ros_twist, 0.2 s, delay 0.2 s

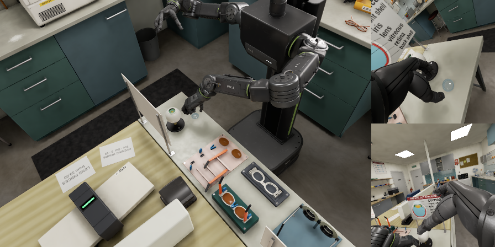R 439 -225 358, 34 84 -42, 90 -17 39, 81, tips 13 -10 103, 18 89 104, 3 90 105, -11 90 102, -24 88 86. L 513 -22 56, 0 0 -100, -82 57 0, 48, tips 13 -9 104, 20 -69 105, 5 -69 105, -8 -34 55, -18 -33 50. Base. Camera 924 672 1021, -28 -54 -79, -79 59 -13

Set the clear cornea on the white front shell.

right_twist: {linear: {x: 0.000, y: 0.000, z: 0.000}, angular: {x: 0.00, y: 0.00, z: 0.00}}
right_gripper: {position: 0.081}
right_thumb: {thumb_x: 0.000, thumb_y: 0.000, thumb_z: 0.000}
right_index: {index_x: 0.000, index_y: 0.000, index_z: 0.000}
right_middle: {middle_x: 0.000, middle_y: 0.000, middle_z: 0.000}
right_ring: {ring_x: 0.000, ring_y: 0.000, ring_z: 0.000}
right_little: {little_x: 0.000, little_y: 0.000, little_z: 0.000}
left_twist: {linear: {x: -0.012, y: -0.011, z: -0.034}, angular: {x: 0.00, y: 0.00, z: 0.00}}
left_gripper: {position: 0.048}
left_thumb: {thumb_x: 0.000, thumb_y: 0.000, thumb_z: 0.000}
left_index: {index_x: 0.000, index_y: 0.000, index_z: 0.000}
left_middle: {middle_x: 0.000, middle_y: 0.000, middle_z: 0.000}
left_ring: {ring_x: 0.000, ring_y: 0.000, ring_z: 0.000}
left_little: {little_x: 0.000, little_y: 0.000, little_z: 0.000}
cmd_vel: {linear: {x: 0.000, y: 0.000}, angular: {z: 0.00}}
